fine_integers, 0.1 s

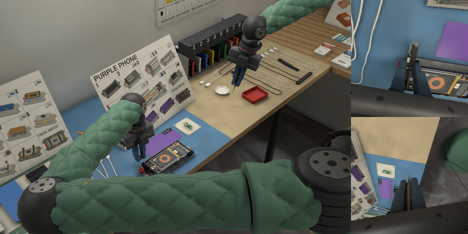R 656 -152 208, 5 25 -97, -89 -42 -16, 9. L 702 262 56, -8 0 -100, 2 -100 0, 15. Base. Camera -92 758 994, 59 -49 -64, -64 -77 0
65618,-15176,20830,-24594,15279,1351,851,70186,26150,5579,-31383,-247,1328,1451,0,0,0

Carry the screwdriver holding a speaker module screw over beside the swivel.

65622,-15196,20834,-24587,15274,1356,42,71211,26980,5326,-31387,-246,1344,1166,-1,-4,-3
